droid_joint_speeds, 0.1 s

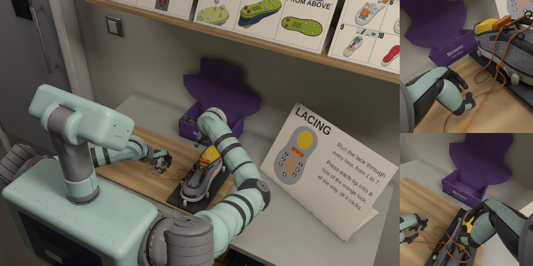R joints 65 21 -50 75 76 -85 92, 553 32 180, -23 39 -89, 97 0 -24, 3, tips 14 28 90, 15 51 92, 6 37 62. L joints 28 36 -39 96 46 -64 70, 505 145 37, 1 -31 -95, -100 1 -1, 3, tips 15 -28 91, 15 -51 92, 5 -36 62. Torso joints 359. Base. Camera -366 -492 1150, 66 37 -65, 49 -87 0

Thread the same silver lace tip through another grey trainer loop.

[0.00, 0.00, 0.00, 0.00, 0.00, 0.00, 0.00, 0.96, 0.000, 0.000, 0.000, 0.000, 0.000, 0.000, 0.000, 0.000, 0.000, -0.02, -0.07, -0.04, -0.20, -0.08, 0.16, -0.10, 0.96, 0.000, 0.000, 0.000, 0.000, 0.000, 0.000, 0.000, 0.000, 0.000, 0.000, 0.000, 0.000, 0.00]
